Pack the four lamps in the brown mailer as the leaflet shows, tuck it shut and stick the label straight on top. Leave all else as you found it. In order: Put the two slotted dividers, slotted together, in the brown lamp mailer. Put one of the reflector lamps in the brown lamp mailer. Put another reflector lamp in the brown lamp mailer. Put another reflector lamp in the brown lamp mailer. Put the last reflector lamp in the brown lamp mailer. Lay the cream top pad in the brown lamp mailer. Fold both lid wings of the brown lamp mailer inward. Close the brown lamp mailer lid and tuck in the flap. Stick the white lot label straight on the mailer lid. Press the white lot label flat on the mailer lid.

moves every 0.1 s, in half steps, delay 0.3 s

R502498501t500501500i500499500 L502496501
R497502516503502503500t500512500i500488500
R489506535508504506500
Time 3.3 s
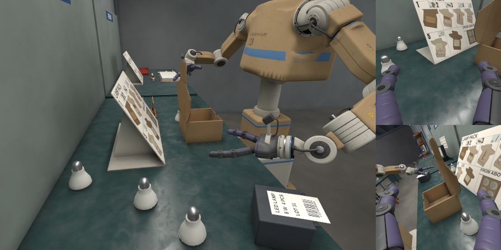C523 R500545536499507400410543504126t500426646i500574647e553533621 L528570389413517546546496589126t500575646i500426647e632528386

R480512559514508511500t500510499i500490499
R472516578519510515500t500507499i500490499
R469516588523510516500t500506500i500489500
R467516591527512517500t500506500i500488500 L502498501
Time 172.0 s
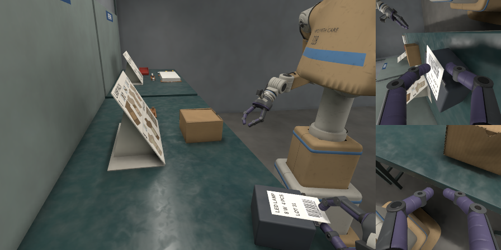C523 R571590477438566457443500582015t500484646i500515647e664543539 L574585335488544589506590457024t500520646i500480647e611503307

Lt500495500i500505500
hold
Lt500495500i500505500
Lt500495500i500505500
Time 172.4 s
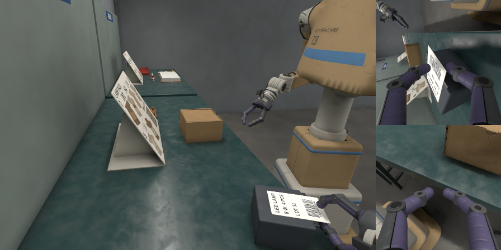C523 R571590477438566457443500582015t500484646i500515647e664543539 L574585336488544589506590457024t500520646i500480647e611503307

Lt500495500i500505500
Lt500495500i500505500
Lt500495500i500505500
Lt500495500i500505500
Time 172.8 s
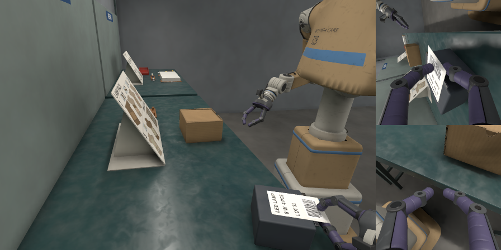C523 R571590477438566457443500582015t500484646i500515647e664543539 L574585336488544589506590457010t500513646i500486647e611503307

Lt500496500i500505500
Lt500499500i500502500
Lt500496498i500507497
Lt500492495i500513493
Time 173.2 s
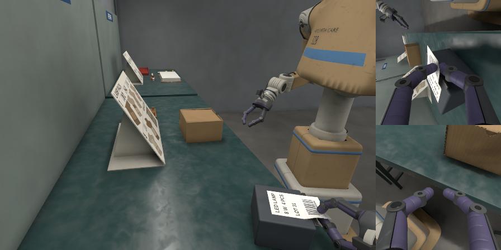C523 R571590477438566457443500582015t500484646i500515647e664543539 L574585336488544589506590457000t500507646i500491647e611503307

Lt500490494i500516491
Lt500490495i500515492
Li500515493
hold
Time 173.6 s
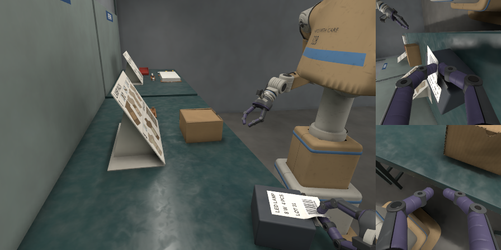C523 R571590477438566457443500582015t500484646i500515647e664543539 L574585336488544589506590457000t500506645i500492646e611503307

hold
R489476514495494506500t500505500i500494500 L503472500
R473454527489488514500 L503448500
R456438541485482519500t500505500i500494500 L503434500
R447430549482478519500t500505500i500494500 L503430503
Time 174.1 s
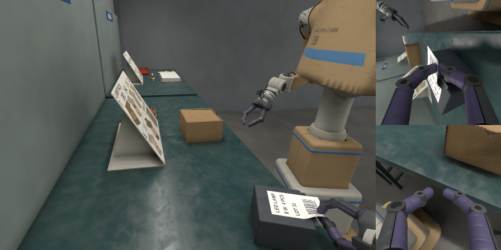C523 R571590477438566457443500582015t500484646i500515647e664543538 L574585336488544589506590457000t500505645i500493646e611503307

R437428552483474517500t500505500i500494500 L503430503500500500500
R429434553485470516500t500505500 L501434506
R421442549486468511500t500504498i500493497 L491446526503498500500
R415450547489468507500t500508496i500487494 L481460552
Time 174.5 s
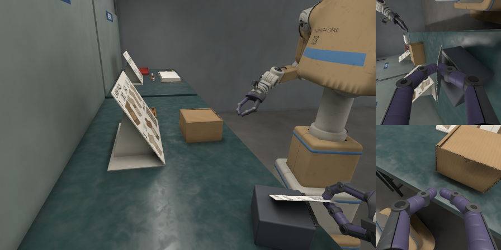C523 R562578485437554444434500575002t500490646i500509647e655538554 L574573336487544589506590456000t500505645i500493646e615493303

R406458542496466502500t500504498i500492497 L471476577507496498500
R400466534504468498500 L462488593508494496500
R395474518512470495500t500503499i500494498 L458492602508492496500
R396480498520474491500i500494497 L459494604508490496500
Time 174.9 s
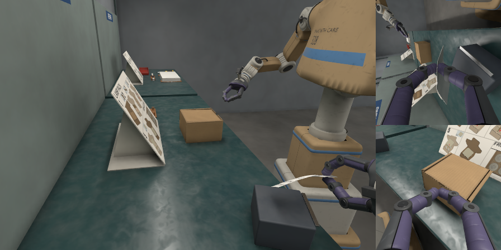C523 R546566494447542427419500559000t500493646i500506647e634531566 L572562341487544589507590457000t500505645i500493646e621485301

R401484479527482489500 L462494603510488498500
R416488467532488490500 L462492600510488498500
R434490467530494491500i500495497 L463492602511488496500
R456492472525500492500t500503498 L465492603511488496500
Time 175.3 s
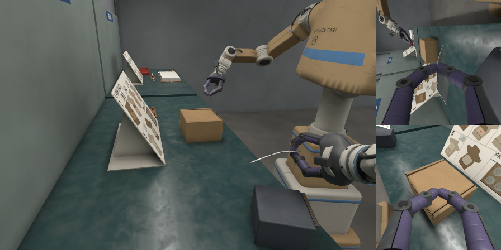C523 R524562498466549420408501539000t500493646i500506647e601521561 L563560363484539591512592462000t500505645i500493646e618487302

R477496484517502495500 L464492605509488495500
Ri500495498 L463492609509486495500
L464494607511486496500
L465494606512486495500
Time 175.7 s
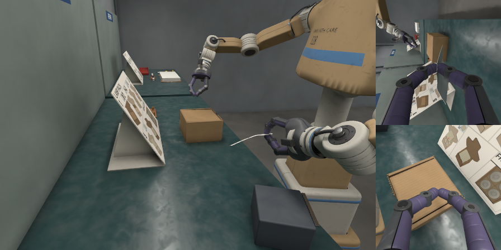C523 R510561492475566429406501534000t500493646i500506647e580508548 L555559384478533592517594470000t500505645i500493646e612494304

Rt500502499 L464494605512486495500e448554545
L464494605511486496500
L462496606511486496500
L464498605511486493500
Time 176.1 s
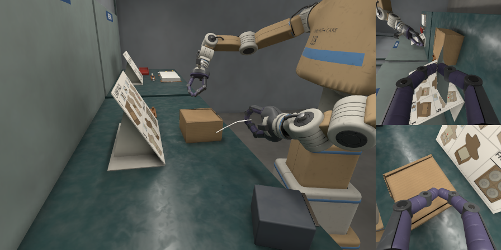C523 R508561491475569432406500534000t500493645i500506647e578507546 L547558406471527592524595480000t500505645i500493646e603505311

L464498605511488496500
Ri500496498 L465498606511488496500
L464502607509488495500
L464502605509488495500e463544596
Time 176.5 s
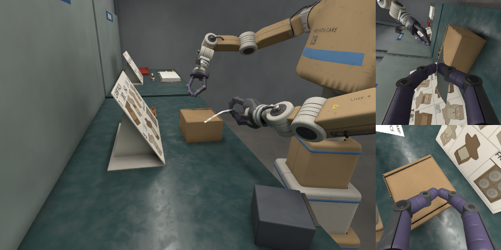C523 R508561491475569432406500534000t500492646i500506647e578507546 L539557428463520591529595490000t500505645i500493646e593517323

L462506603509488495500e468538603
R504496498 L465508600508488496500e474534605
L471508582507490498500
L478506562504494498500
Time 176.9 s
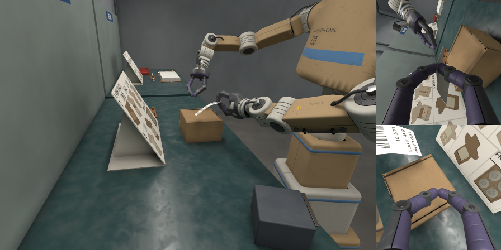C523 R508561491475569432406500534000t500492646i500506646e578507546 L531557451457515589533594500000t500505645i500493646e586528341

L488502534
Rt500502499
hold
hold
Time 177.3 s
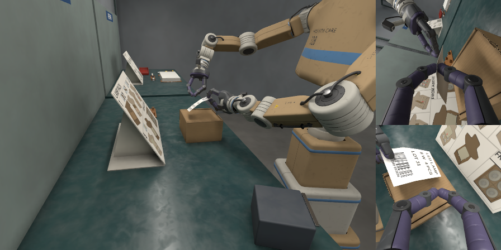C523 R508561492475568431406500534000t500492646i500506646e578507547 L524559469452511587535593507000t500505645i500493646e582533360

hold
hold
L503498497
R505496497 L502498494
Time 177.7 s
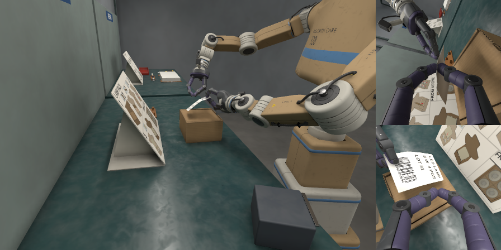C523 R508561491475568431406500534000t500492645i500506646e578507547 L523559470452511587535593507000t500505645i500493646e582533361

hold
hold
hold
L504502508
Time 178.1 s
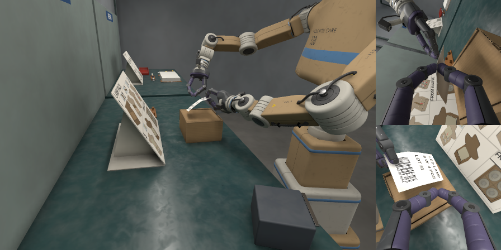C523 R508561491475568431406500534000t500492645i500506646e579507547 L523560470452511587535593507000t500505645i500493646e582533361

Rt500502499 L505508517
L504518511
L505524504
L504524498500500497500
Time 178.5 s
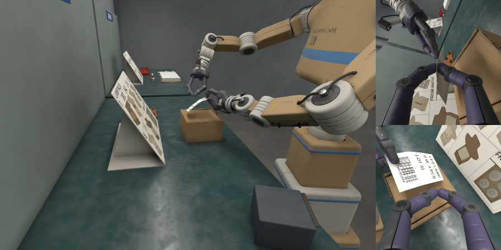C523 R508561491475568431406500534000t500492645i500506646e579507547 L523560470452511587535593507000t500505645i500493646e582533362

R505498494 L504520498501500493500
R502508478 L503514497504498485500
R499520460 L501508498505498478500
R496528448i500497499 L501508498507500472500
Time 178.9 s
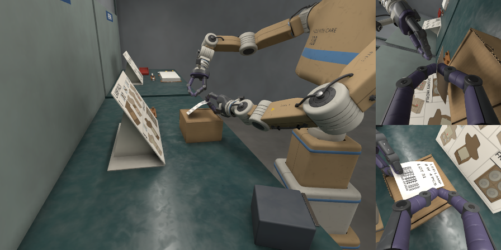C523 R508561491475568431406500534000t500492645i500506646e579508547 L524565472452512587536593507000t500505645i500493646e584535365

R496530445 L503506497507500472500
R497532446 L501506496506500474500
R498532455i500497498 L500504497504500480500
R501534470
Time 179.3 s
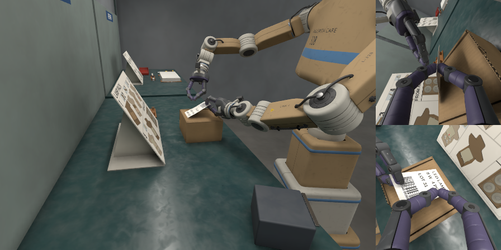C523 R507565485475568431406500534000t500492645i500506646e577509542 L524568472454516587549587511000t500505645i500493646e584536366

R503532487
R504522495
R504512498
hold
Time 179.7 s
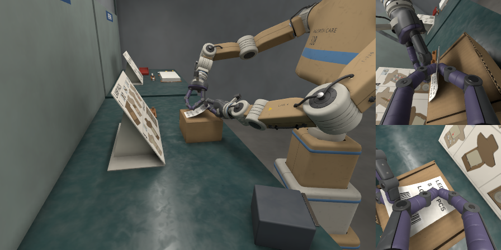C523 R506573475476568431406500534000t500492645i500506646e575512534 L523570472456519588561578513000t500505645i500493646e584535366

hold
Ri500496499
hold
Lt500493497i500511495
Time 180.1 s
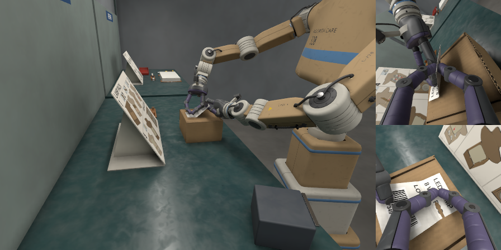C523 R506577475475568431406500534000t500492645i500506646e575512532 L523570472456520588561578513000t500505645i500493646e584535366

R506498499 Lt500498499i500504498
Lt500501500i500499500
R504498498 Lt500503500i500497500
R504498498t500511495i500483491 Lt500505500i500495500
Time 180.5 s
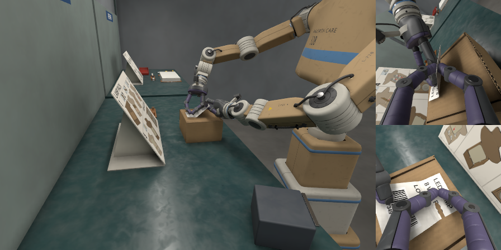C523 R506577475475568431406500534000t500492645i500506646e575512532 L523570472456520588561578513000t500505645i500493646e584535366

Rt500515493i500479488 Lt500508500i500494500
Ri500479488 Lt500509500
Rt500515493i500478488 Lt500508501
Rt500515492i500477487
